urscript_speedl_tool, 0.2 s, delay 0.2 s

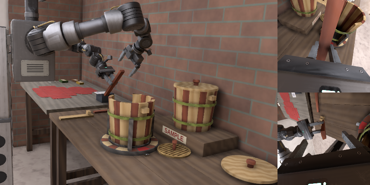R -65 161 1517, -47 77 44, 56 64 -53, 110. L -137 266 1584, 59 59 -56, -69 1 -72, 32. Base. Camera 1311, 1 20 98, 100 -6 0

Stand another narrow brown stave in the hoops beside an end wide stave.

speedl(in_tool([-0.004, -0.004, 0.050, 0.00, 0.00, 0.00]), a=5) # right
rq_move(93) # right
speedl(in_tool([0.000, 0.000, 0.000, 0.00, 0.00, 0.00]), a=5) # left
rq_move(205) # left
set_base([0.000, 0.000, 0.00])
